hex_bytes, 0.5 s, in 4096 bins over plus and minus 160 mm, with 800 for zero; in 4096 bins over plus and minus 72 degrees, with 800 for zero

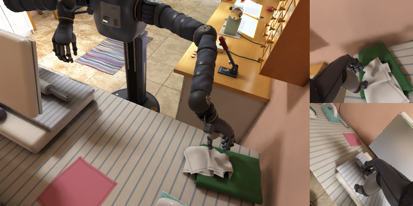R -343 491 732, 0 100 0, -10 0 -99, 40, tips 15 19 124, 21 74 125, 4 75 126, -13 75 122, -28 77 109. L 268 636 376, 0 98 -19, -100 1 6, 37, tips 15 -21 124, 21 -73 125, 4 -73 125, -13 -73 122, -27 -75 109. Camera 723, 3 73 69, 100 -4 0

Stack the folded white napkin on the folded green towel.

8008008008008008009518008008008008008008008008008008008008008008006F1A476EB88F7D795393F800800800800800800800800800800800800800800800
